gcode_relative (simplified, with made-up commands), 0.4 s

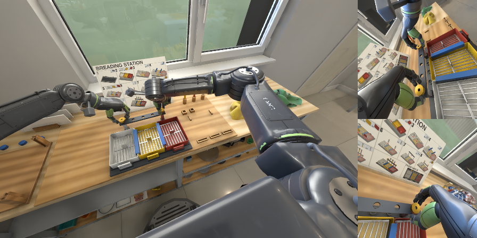R 555 -98 930, -1 0 -100, 92 -39 -1, 30, tips 15 24 124, 24 68 125, 7 69 125, -10 43 57, -22 41 51. L 557 101 932, 0 2 -100, -37 93 1, 31, tips 15 -24 125, 24 -70 126, 6 -71 126, -10 -43 56, -22 -42 51. Base. Camera 96 -27 1370, 62 -23 -75, -35 -94 0

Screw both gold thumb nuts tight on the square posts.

T1 G91 G1 X0.4 Y-0.5 Z-0.2 A0.0 B-0.5 C28.2 S31.0
T1 M100 (index) 0.2 1.3 0.1
T1 M100 (ring) 0.1 0.7 2.7
T1 M100 (little) 0.1 -1.2 5.4
T2 G91 G1 X1.2 Y0.1 Z-1.3 A0.2 B-0.2 C28.3 S31.8
T2 M100 (ring) 0.1 1.3 6.6
T2 M100 (little) 0.1 1.7 3.3
